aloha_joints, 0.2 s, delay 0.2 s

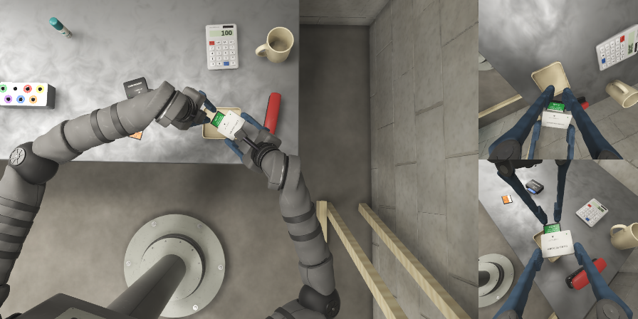R joints 57 42 -48 95 -126 83 -64, 645 -151 132, 36 54 -76, 93 -25 26, 68. L joints 79 8 -71 66 -141 100 99, 666 -50 123, 21 -23 -95, 93 -24 26, 17. Camera 489 -200 1102, 8 2 -100, 31 -95 0
[1.379, 0.131, -1.246, 1.158, -2.453, 1.746, 1.722, 0.14, 0.997, 0.732, -0.843, 1.656, -2.201, 1.445, -1.111, 0.55]

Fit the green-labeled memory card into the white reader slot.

[1.380, 0.119, -1.247, 1.152, -2.456, 1.746, 1.729, 0.11, 0.997, 0.733, -0.843, 1.656, -2.200, 1.445, -1.112, 0.47]
